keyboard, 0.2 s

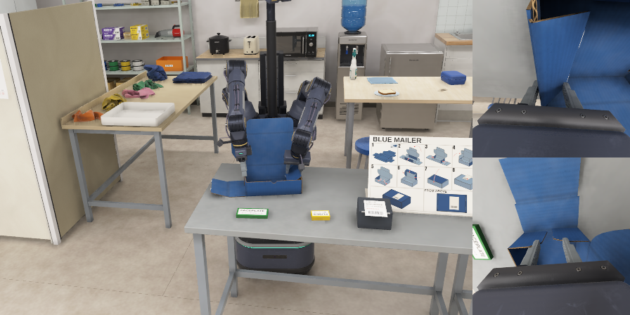R -2 828 1799, 11 99 -2, 2 1 100, 46. L 221 856 1839, -9 88 47, -99 -11 2, 47. Base. Camera 912, -2 39 92, 100 5 0

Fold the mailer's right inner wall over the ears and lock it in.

R> z3 L> d5 f1 l3 x10
